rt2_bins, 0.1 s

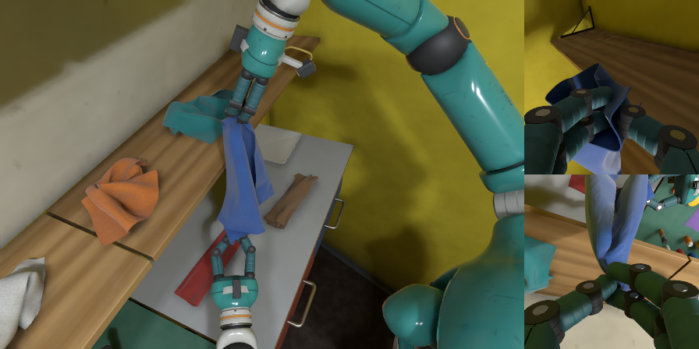R 517 -72 1360, 39 22 -89, -50 87 0, 0, tips 0 -4 144, 12 4 146, -12 -1 144. L 514 10 1096, 55 -81 22, 78 59 21, 0, tips 0 5 147, 12 -7 148, -12 -5 147. Base. Camera 236 279 1659, 40 -58 -71, -86 -50 -7

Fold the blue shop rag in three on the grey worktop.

0 128 125 125 123 125 131 255 128 128 128 128 128 128 128 128 128 126 132 129 137 129 133 255 128 128 128 128 128 128 128 128 128 128 128 128
